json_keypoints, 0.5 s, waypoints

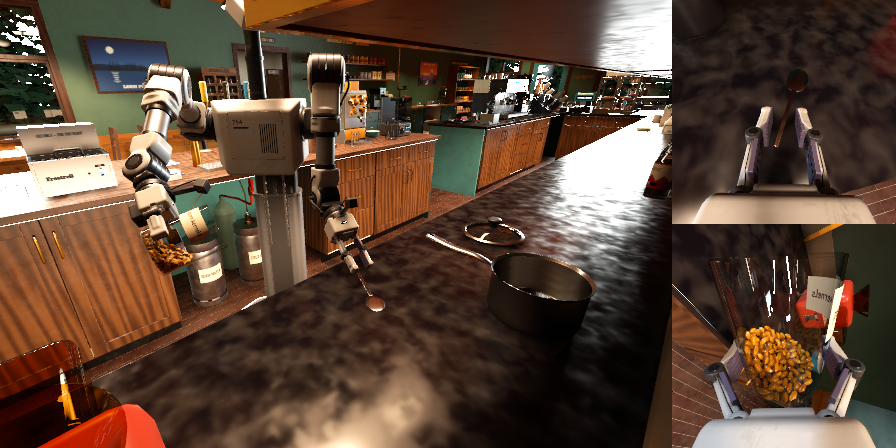R 817 26 176, 70 52 -50, 55 6 83, 88. L 632 368 45, 71 43 -56, 52 -85 0, 30. Camera 1312 348 434, -92 -5 -39, -5 100 -2
{"right": {"points": [733.9, -36.5, 235.3, 787.6, 22.4, 130.4, 847.2, 29.1, 220.7]}, "left": {"points": [547.3, 316.3, 111.5, 645.4, 347.1, 44.7, 619.2, 389.6, 44.6]}}

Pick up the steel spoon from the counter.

{"right": {"points": [734.0, -36.4, 235.6, 790.5, 22.8, 135.1, 844.4, 28.9, 216.7]}, "left": {"points": [559.0, 320.4, 84.4, 656.7, 351.7, 17.3, 630.4, 394.1, 17.3]}}
